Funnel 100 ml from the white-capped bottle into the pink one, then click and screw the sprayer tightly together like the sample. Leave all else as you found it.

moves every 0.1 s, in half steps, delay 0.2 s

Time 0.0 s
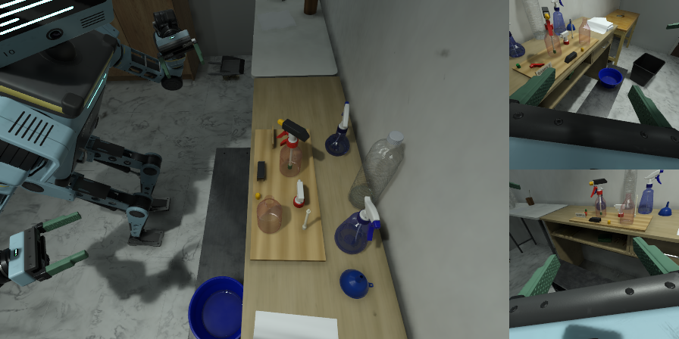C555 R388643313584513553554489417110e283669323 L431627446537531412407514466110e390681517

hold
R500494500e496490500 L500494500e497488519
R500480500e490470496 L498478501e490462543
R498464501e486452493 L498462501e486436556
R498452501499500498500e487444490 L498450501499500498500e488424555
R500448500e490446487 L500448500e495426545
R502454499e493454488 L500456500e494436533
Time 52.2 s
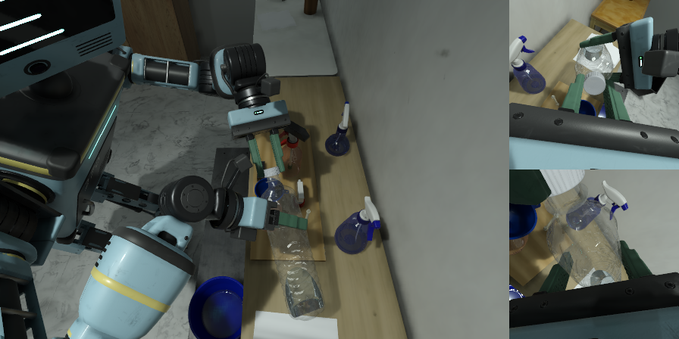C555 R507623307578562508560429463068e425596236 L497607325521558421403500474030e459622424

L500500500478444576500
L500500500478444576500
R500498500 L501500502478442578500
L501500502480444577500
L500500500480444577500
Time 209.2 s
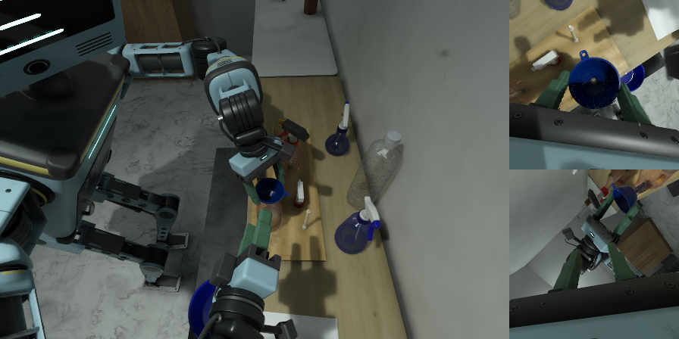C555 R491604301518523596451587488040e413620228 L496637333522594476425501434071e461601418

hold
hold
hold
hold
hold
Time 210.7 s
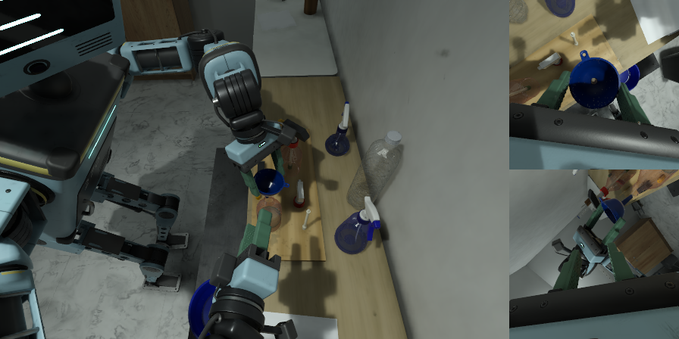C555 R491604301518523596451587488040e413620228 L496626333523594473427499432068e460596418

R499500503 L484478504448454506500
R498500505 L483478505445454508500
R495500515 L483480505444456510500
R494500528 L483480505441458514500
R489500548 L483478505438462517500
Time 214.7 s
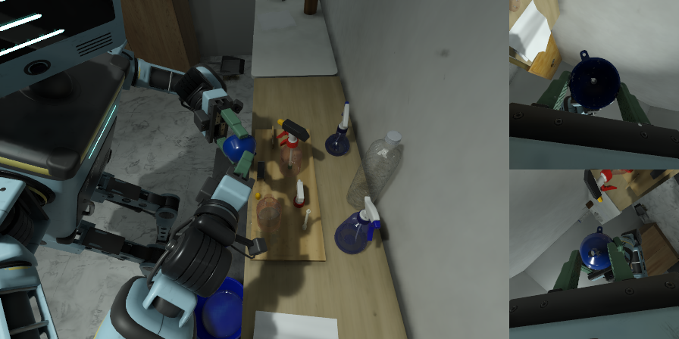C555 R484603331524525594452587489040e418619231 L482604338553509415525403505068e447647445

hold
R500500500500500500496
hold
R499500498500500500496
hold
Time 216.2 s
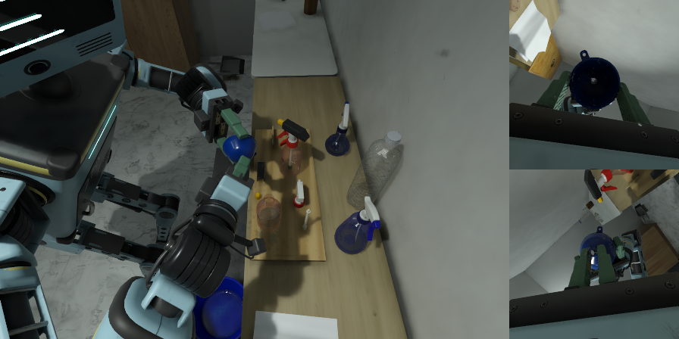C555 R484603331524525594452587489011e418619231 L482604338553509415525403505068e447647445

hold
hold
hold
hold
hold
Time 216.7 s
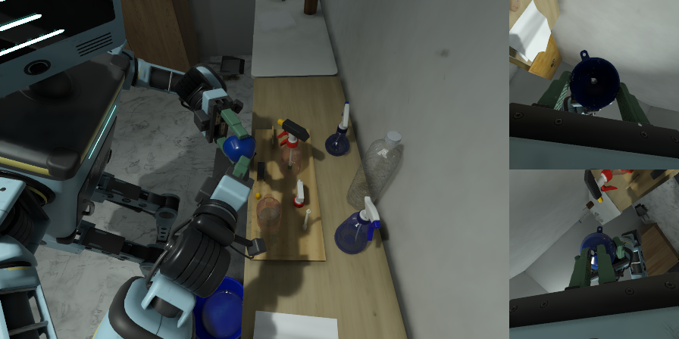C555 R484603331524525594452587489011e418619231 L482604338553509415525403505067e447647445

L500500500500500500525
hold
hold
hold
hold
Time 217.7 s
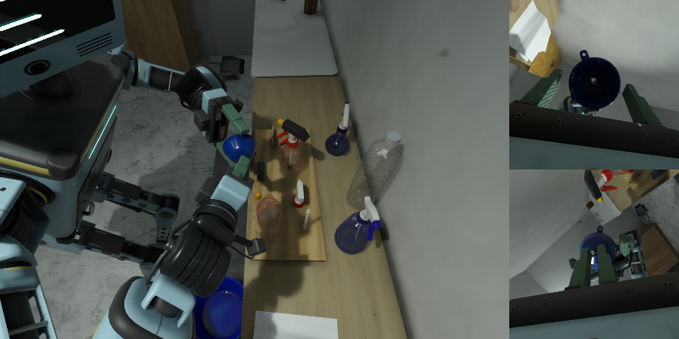C555 R484603331524525594452587489011e418619231 L482604338553509415525403505092e447647445

hold
hold
hold
hold
hold
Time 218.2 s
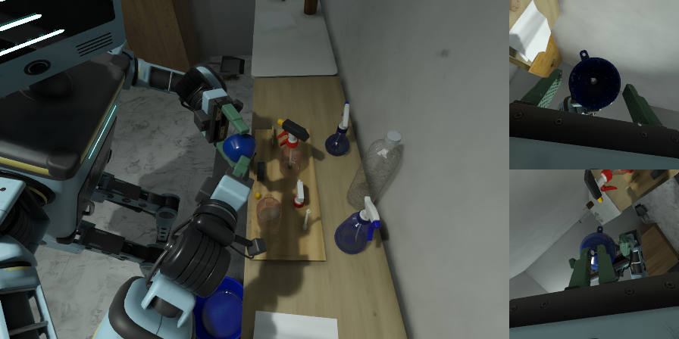C555 R484603331524525594452587489011e418619231 L482604338553509415525403505092e447647445

hold
hold
hold
hold
hold
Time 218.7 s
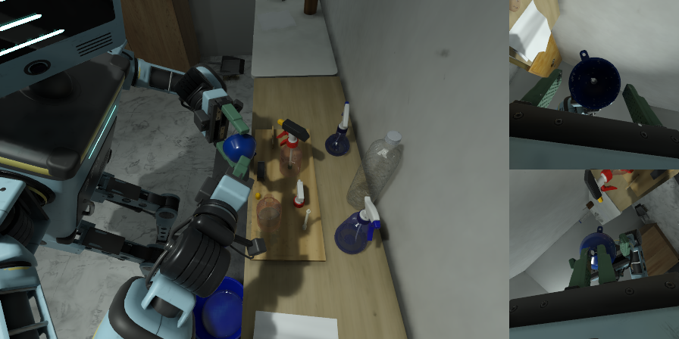C555 R484603331524525594452587489011e418619231 L482604338553509415525403505092e447647445

hold
hold
hold
hold
hold
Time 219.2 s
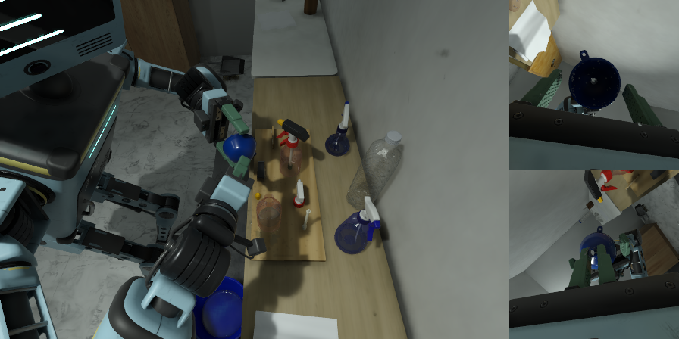C555 R484603331524525594452587489011e418619231 L482604338553509415525403505092e447647445

hold
hold
hold
hold
hold
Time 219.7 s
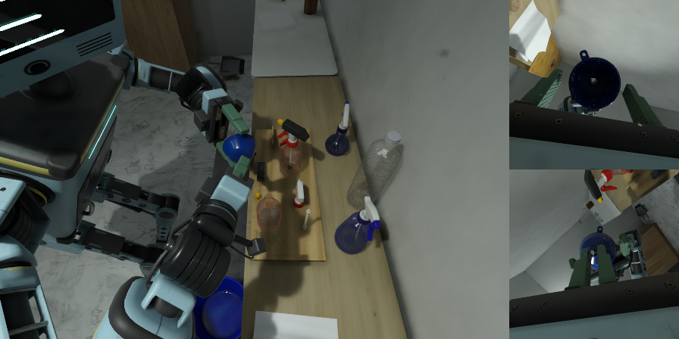C555 R484603331524525594452587489011e418619231 L482604338553509415525403505092e447647445

hold
hold
hold
hold
hold
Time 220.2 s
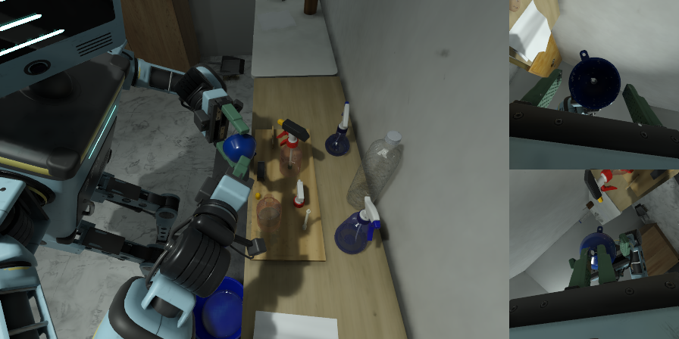C555 R484603331524525594452587489011e418619231 L482604338553509415525403505092e447647445

hold
hold
hold
hold
hold
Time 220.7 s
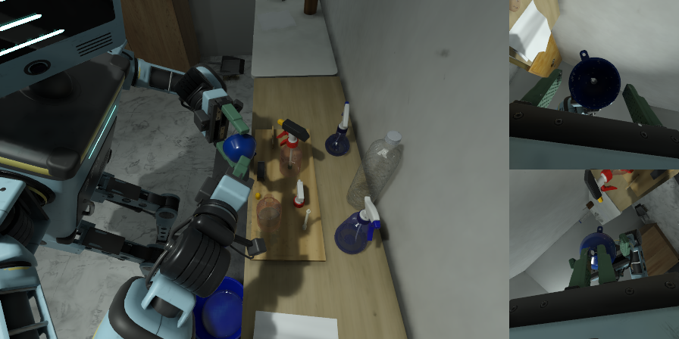C555 R484603331524525594452587489011e418619231 L482604338553509415525403505092e447647445

hold
hold
hold
hold
R507502475 L494500522
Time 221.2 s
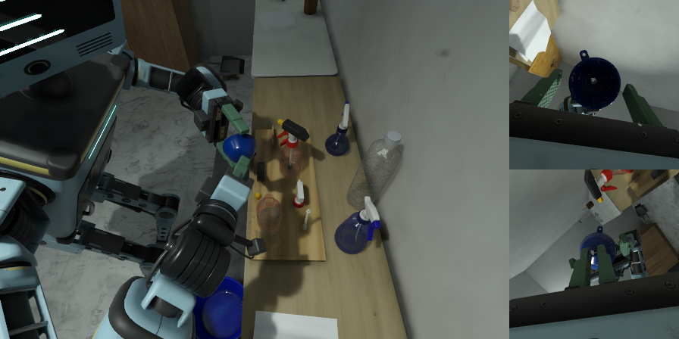C555 R484603331524525594452587489011e418619231 L482604338553509415525403505092e447647445

R516506450497500499500 L491498547502500499500e488494548
R532526441483498490500 L500494574512500497500e490464580
R549550445467496479500 L515488589526502496460
R563572454454496472500 L538484592544504492460
R571582458445496466500 L559482590559506491460
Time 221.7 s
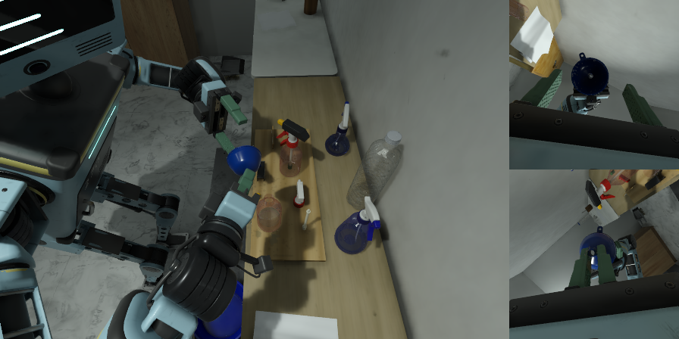C555 R488605322525529593455588485011e416619230 L481603347553512416524403501092e446645454

R574586459442494465500 L567484589565510490460
R574586459443494467500 L568490591564514493500
R573586461444492469500 L569500593565520495500
R573584461442488470500 L568508595566524497500
R572582459440484475500 L567514594565524499500
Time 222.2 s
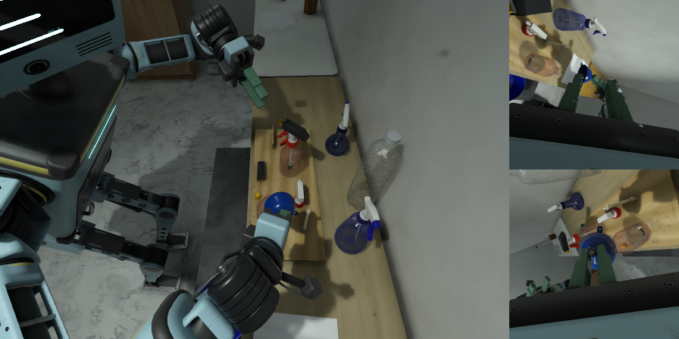C555 R506627310533561572482579442011e424618235 L496600372550548428514413452031e447618471

R573584457438482480500 L564518592565524499500
R571582458439480482500e545488546 L558530582558524498500
R569580458439478484500 L552546574549522499500
R563568463446480485500 L542568560539518501500
R554558469454484489500 L535586548531514502500
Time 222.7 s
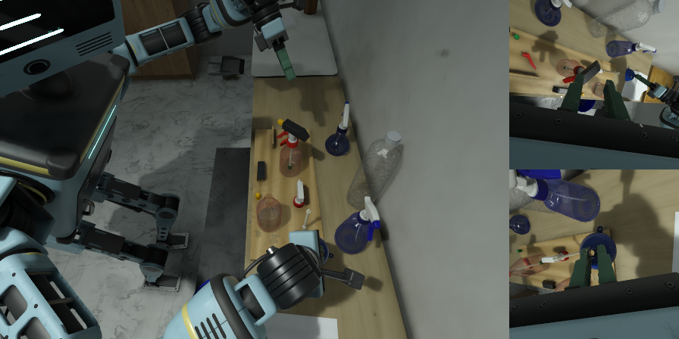C555 R525649299539584537507538408011e435617245 L514604396538582456496454411031e450602468

R538538478468490491500 L528598541526512505500
R523522488480494493500 L523606534521512504500
R509510496 L519610531519512505500
R502504499497500499500 L520610533519512505500
L522608532519512503500
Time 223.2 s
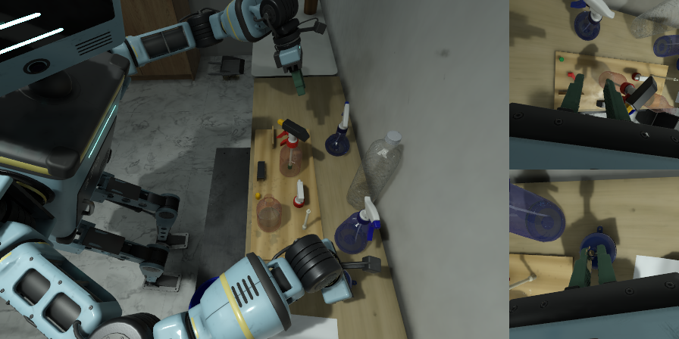C555 R537662291544589511522501402011e442617255 L523627409530592476483480403031e451606466

L521606530517512504500
L519596529517510504500
L516582524515508505500
L511556515510506502500
L506534510506504500500
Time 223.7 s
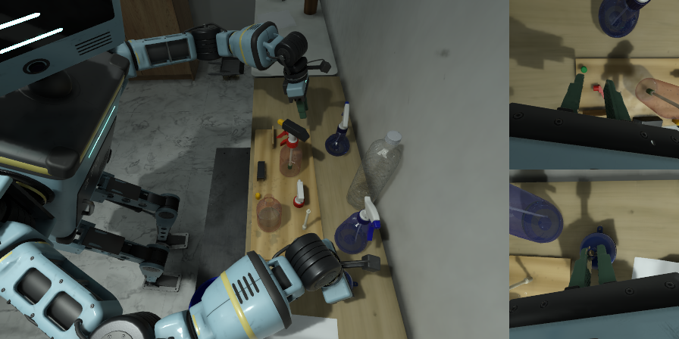C555 R538663291544589509522500402011e443617255 L529655417524596489473496404031e451616464

L502514506
L501504502
hold
hold
hold
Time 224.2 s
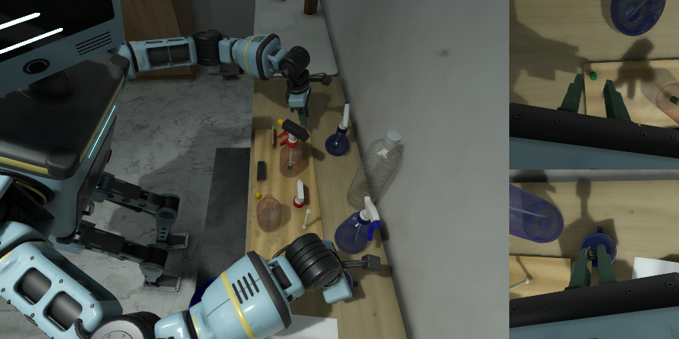C555 R538663291544589510522500402011e443617255 L531664420523597493470501405031e451618463

hold
hold
hold
hold
hold
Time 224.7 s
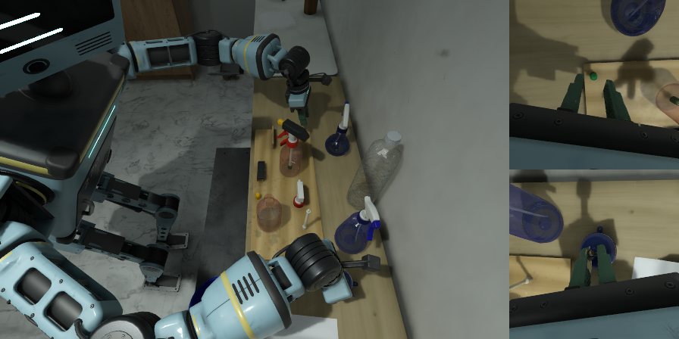C555 R538663291544589510522500402011e443617255 L531664420523597493470501405031e451618463

L500500500501500502500
L500502500
R501504502500498500500 L499512498
R501508502 L500524500
R501514502500498500500 L502538499
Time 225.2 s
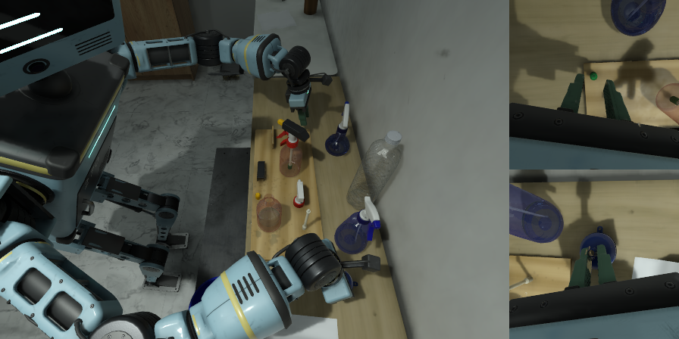C555 R538663291544589510522500402011e442617255 L531664420523597494470501405031e452618462

R503516501500498500500 L502546499
R503518501502496499500 L499542498
R501516502 L500534500
R500512500 L500520500
R500508500500498500500 L500514500
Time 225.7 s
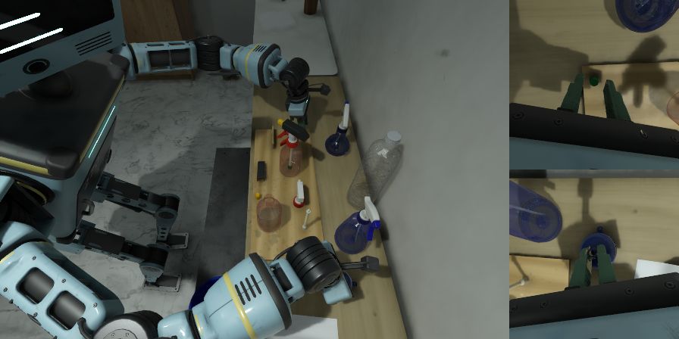C555 R538666292544589511524500403011e443619256 L531674419522597493470500405031e451623461

hold
hold
L500500500500500500469
hold
hold
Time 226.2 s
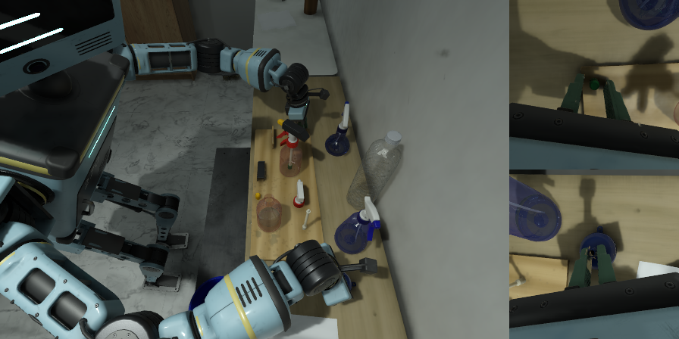C555 R538668292544589512526500403011e442620256 L531677419522597493470501405031e451624461

hold
hold
hold
hold
hold
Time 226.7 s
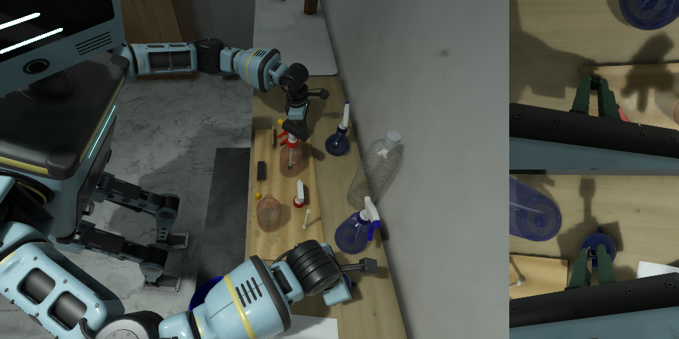C555 R538668292544589512525500403011e442620256 L531677419522597493470501405013e451624461

R500504500
R500508500
R500510500
R500508500
R500512500
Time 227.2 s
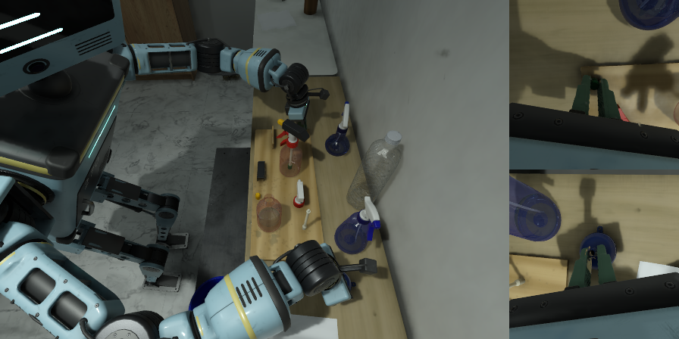C555 R538669292544589512525500403011e442620256 L531677419522597493470501405013e451624461

R500500500
hold
hold
hold
hold
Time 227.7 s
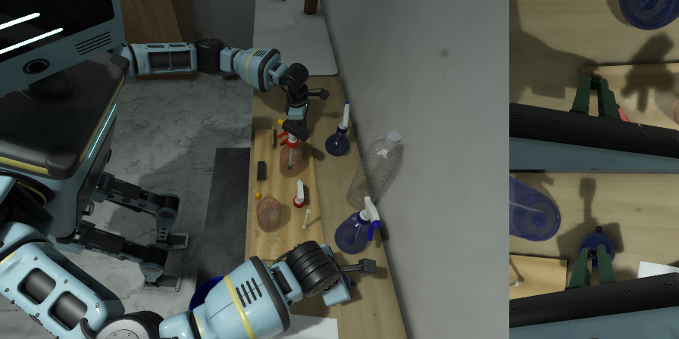C555 R538669292544589512525500403011e442620256 L531677419522597493470501405013e451624461

hold
hold
R500500500500500500533
hold
hold
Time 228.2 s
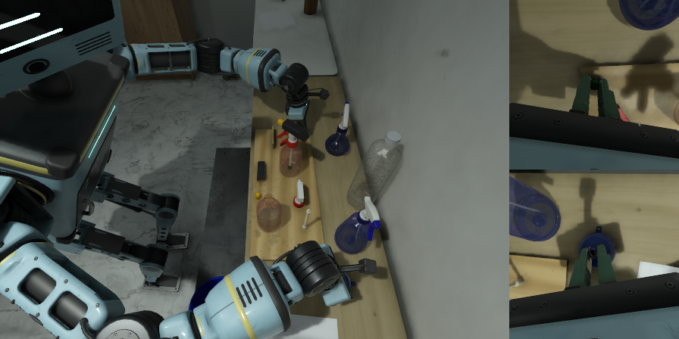C555 R538669292544589512525500403011e442620256 L531677419522597493470501405013e451624461

hold
hold
hold
hold
hold
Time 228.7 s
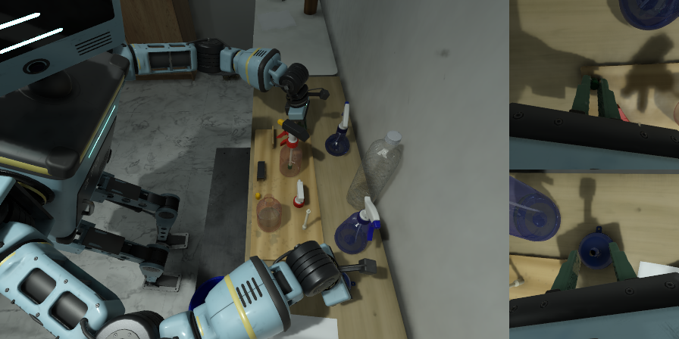C555 R538669292544589512525500403044e442620256 L531677419522597493470501405013e451624461

hold
hold
hold
hold
hold
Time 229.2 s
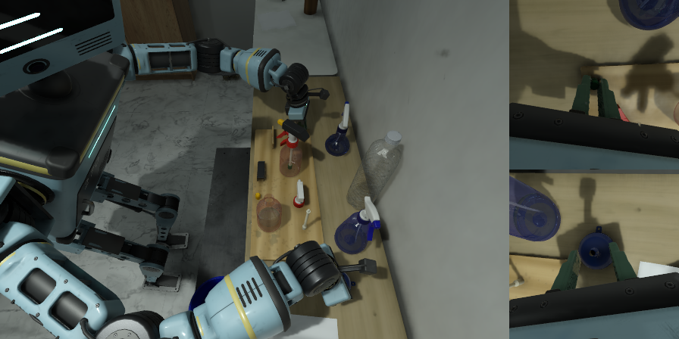C555 R538669292544589512525500403044e442620256 L531677419522597493470501405013e451624461

hold
hold
hold
hold
hold
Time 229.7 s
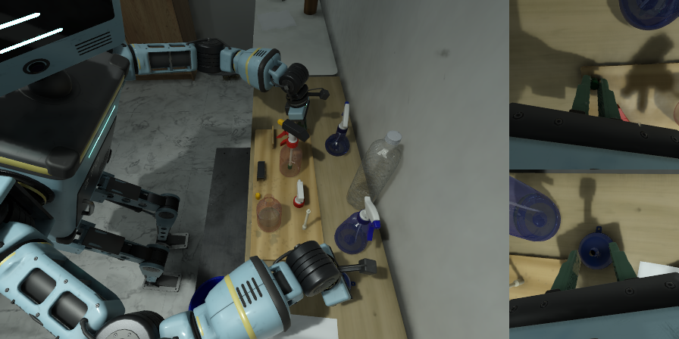C555 R538669292544589512525500403044e442620256 L531677419522597493470501405013e451624461

hold
hold
hold
hold
hold
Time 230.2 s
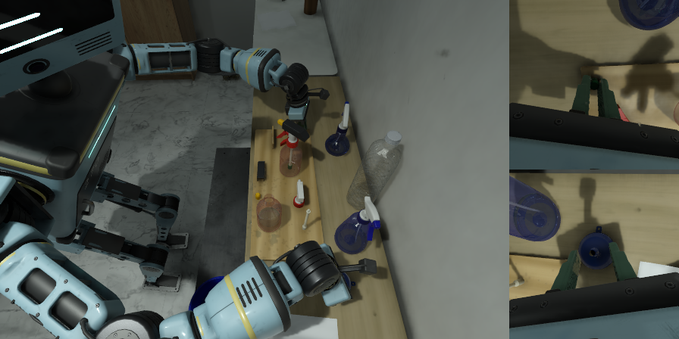C555 R538669292544589512525500403044e442620256 L531677419522597493470501405013e451624461

hold
hold
hold
hold
hold
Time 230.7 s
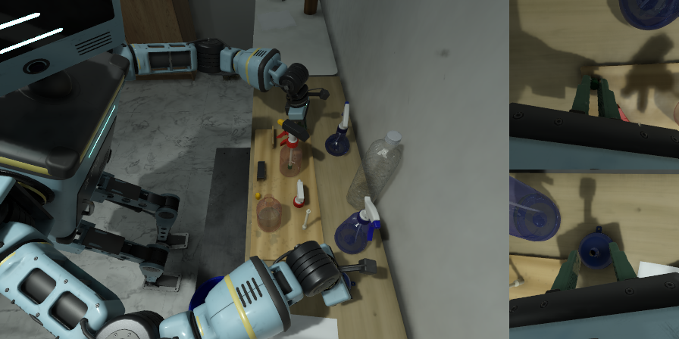C555 R538669292544589512525500403044e442620256 L531677419522597493470501405013e451624461

hold
hold
hold
hold
hold
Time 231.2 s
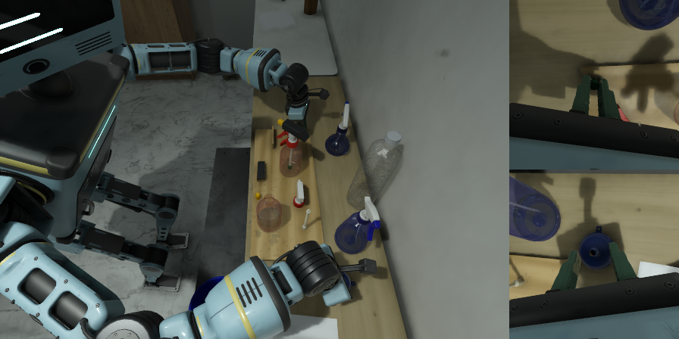C555 R538669292544589512525500403044e442620256 L531677419522597493470501405013e451624461

hold
hold
hold
hold
hold
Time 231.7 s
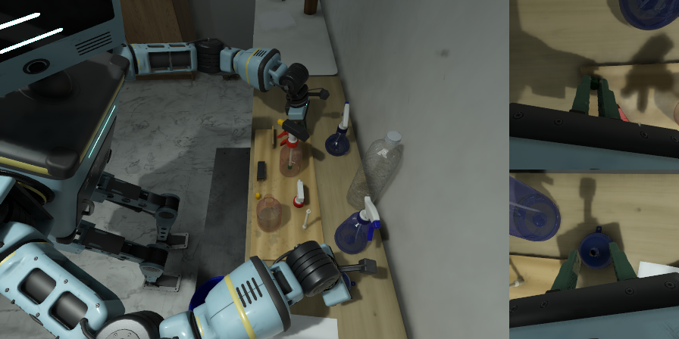C555 R538669292544589512525500403044e442620256 L531677419522597493470501405013e451624461

hold
hold
hold
hold
hold
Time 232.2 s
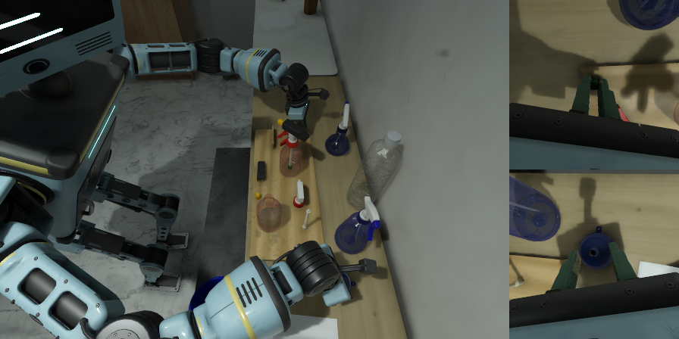C555 R538669292544589512525500403044e442620256 L531677419522597493470501405013e451624461

hold
hold
hold
hold
R500476500 L500486500
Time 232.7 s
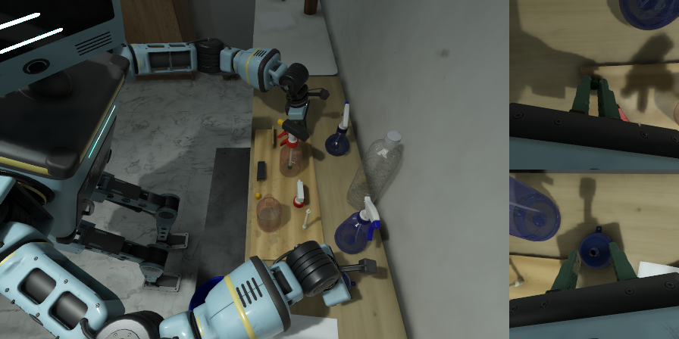C555 R538669292544589512525500403044e442620256 L531677419522597493470501405013e451624461

R500448500500502500500 L499468498
R497416503504516505500 L492444497
R494402511510530513500 L482430492499502498500
R490400528517548519500 L461422484499508498500
R483418544521562524500 L442428474497510499500
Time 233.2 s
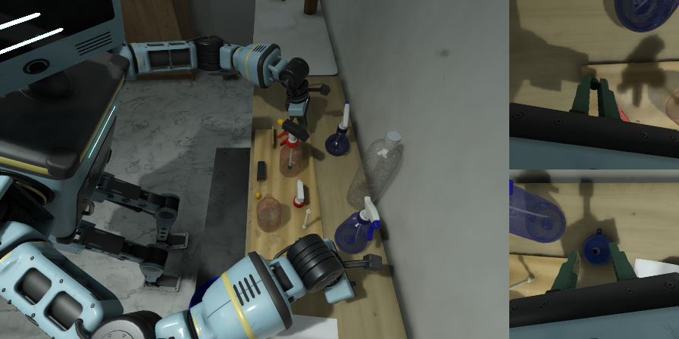C555 R538660292544589511521502402044e443616256 L530671419522597494470501405013e451622462

R477452570521568524500 L431430470497510497500
R471482592516568524500 L426432468497512497500
R468498606514566522500 L426430468498512496500
R467500609513568521500 L425430466498512496500
R465502610511568521500 L425430466497512497500
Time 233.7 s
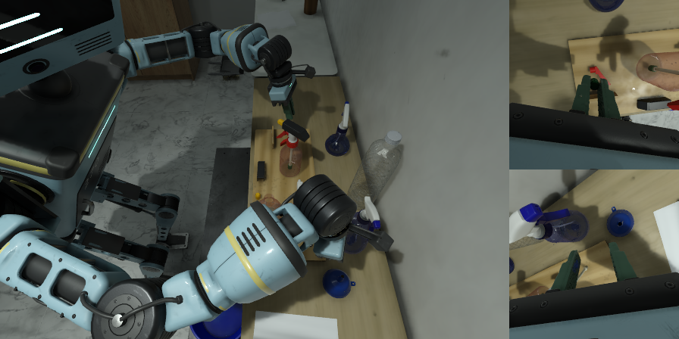C555 R533642307530595507466517408044e450606268 L515651413525596490462500407013e447616471

R465504610510568520500 L425430466497512497500
R466506607508568518500 L426432468497512499500
R468516600506570519500 L426432468497512499500
R474542573504572520500 L436440470498510496500
R481568549501572519500 L446450475498508496500
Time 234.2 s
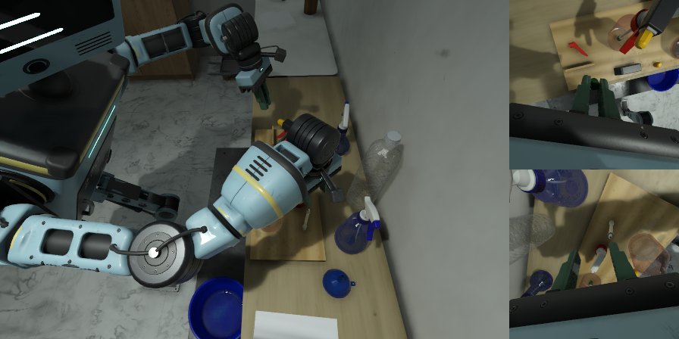C555 R524643336515599502416514448044e456605289 L495632405528595485452500412013e445609476

R489570526500558515500 L462466481497506499500
R495550513499538509500 L478480489498504501500
R497526503500520504500 L490490496e500490500
Le498488501
hold
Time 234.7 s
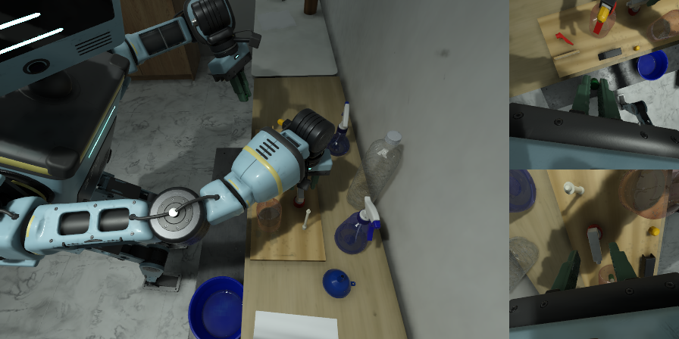C555 R520656348501600500400501501044e456610305 L482621399529594482447500415013e445604475

hold
hold
hold
hold
hold
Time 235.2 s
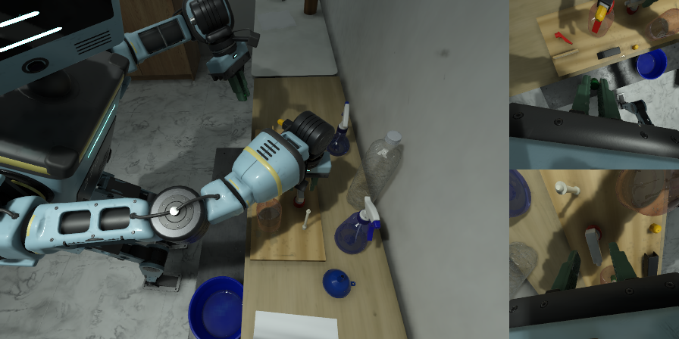C555 R520657349500600500400500504044e456610306 L482620399528594482446500416013e445603475

hold
hold
hold
hold
hold
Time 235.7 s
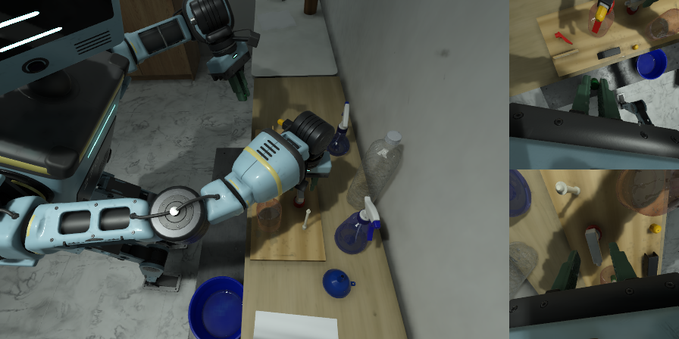C555 R520657348500600500400500504044e456610306 L482620399528594482446500416013e445603475

hold
hold
R502510499
R502522499
R501540497
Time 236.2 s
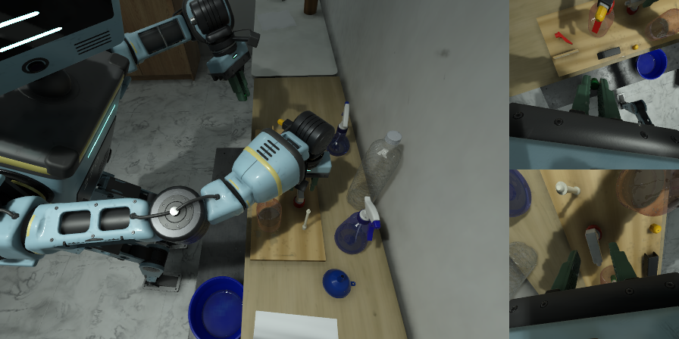C555 R520657348500600500400500504044e456610306 L482620399528594482446500416013e445603475

R503550497500502500500
R503550497
R500540500
R500526500
R500514500
